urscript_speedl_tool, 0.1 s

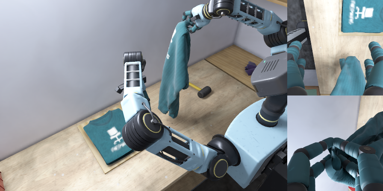R 173 465 908, -43 65 63, 36 76 -53, 0, tips 19 -7 128, 19 3 127, -19 8 129, -19 -10 130. L -61 698 665, 0 100 -1, -55 1 83, 112, tips 19 66 131, 19 -66 131, -19 -66 131, -19 66 131. Base. Camera 2049, -3 71 71, 100 5 0

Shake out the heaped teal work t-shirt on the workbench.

speedl(in_tool([0.004, 0.031, 0.022, 0.00, 0.00, 0.00]), a=5) # right
rq_move(255) # right
set_thumb([0.000, 0.000, 0.000]) # right
set_index([0.000, 0.000, 0.000]) # right
set_middle([0.000, 0.000, 0.000]) # right
set_ring([0.000, 0.000, 0.000]) # right
speedl(in_tool([0.005, -0.003, 0.000, 0.00, 0.00, 0.00]), a=5) # left
rq_move(0) # left
set_thumb([0.000, 0.000, 0.000]) # left
set_index([0.000, 0.000, 0.000]) # left
set_middle([0.000, 0.000, 0.000]) # left
set_ring([0.000, 0.000, 0.000]) # left
set_base([0.000, 0.000, 0.00])
